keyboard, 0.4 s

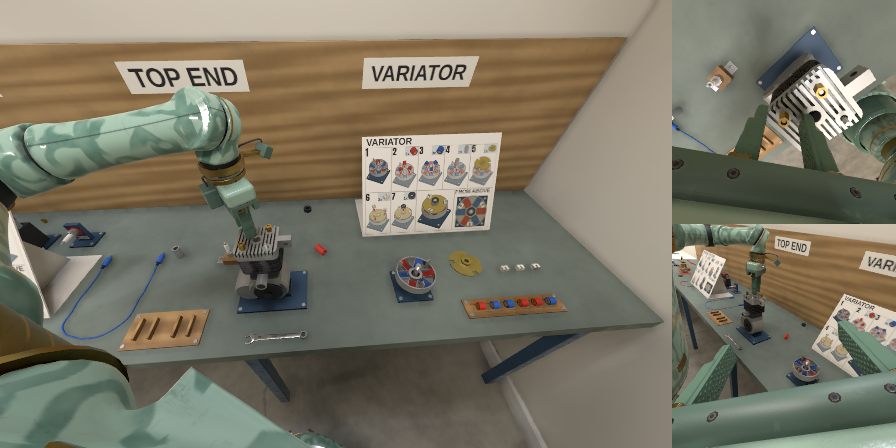R 332 210 73, -77 12 63, 56 -36 75, 110. L -185 340 341, 0 100 0, 63 0 -78, 34. Base. Camera 562, 0 70 71, 100 0 0

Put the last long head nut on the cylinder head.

L> r5 s1 q2
